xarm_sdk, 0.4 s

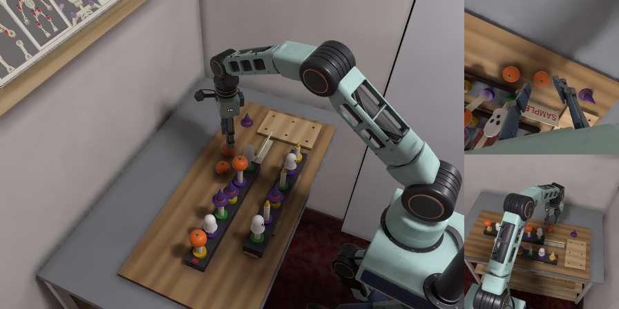R 631 -81 94, 1 0 -100, 72 -70 0, 58. Base. Camera 90 715 1035, 38 -57 -73, -84 -54 -1
arm.set_servo_cartesian([631.0, -80.6, 93.9, 179.9, -0.3, 45.9])
arm.set_gripper_position(355)
base.move(0.0, 0.0, 0.0)

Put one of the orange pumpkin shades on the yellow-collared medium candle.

arm.set_servo_cartesian([630.2, -80.3, 59.1, 179.8, -0.3, 45.9])
base.move(-0.2, -0.1, 0.0)
